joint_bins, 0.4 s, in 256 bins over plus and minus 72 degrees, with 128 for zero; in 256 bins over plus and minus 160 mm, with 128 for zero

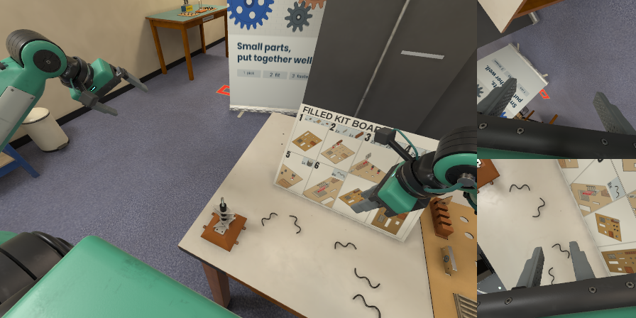R joints 65 40 -54 126 -103 96 8, 491 -108 991, 19 30 -93, 92 -38 6, 37. L joints -15 73 47 118 80 -85 62, 490 550 1095, 65 -6 -76, -54 67 -51, 110. Torso joints 591. Base. Camera 128 36 1386, 65 30 -70, 42 -91 0

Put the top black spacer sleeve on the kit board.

131 103 120 120 135 126 113 86 128 128 128 128 128 128 128 255 128 128 128 128
